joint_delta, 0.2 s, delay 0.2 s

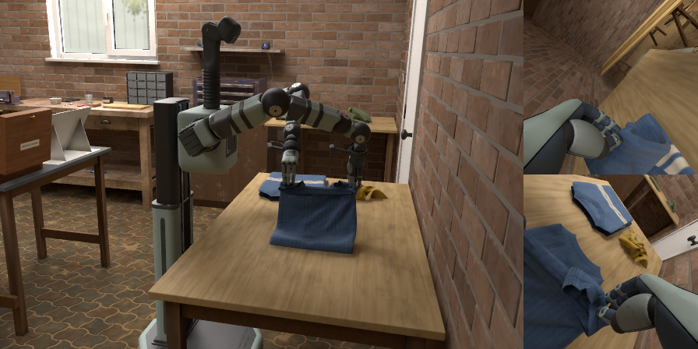R joints 122 6 30 63 6 -59 -87, 586 -73 981, 1 -20 -98, -4 98 -20, 0, tips 17 37 103, 19 50 106, 4 47 105, -10 42 102. L joints 115 23 70 123 22 2 -69, 359 -98 980, 2 -22 -98, -12 97 -22, 0, tips 13 -38 102, 17 -50 105, 3 -49 105, -11 -44 102. Torso joints 706. Base. Camera 620 -1689 1438, -21 94 -26, 98 22 2

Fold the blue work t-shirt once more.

R481457502484510519522500t500527484i497479490m501491495r500500500 L467571465533457494412500t504474485i500519491m500509495r500500500 B500500500
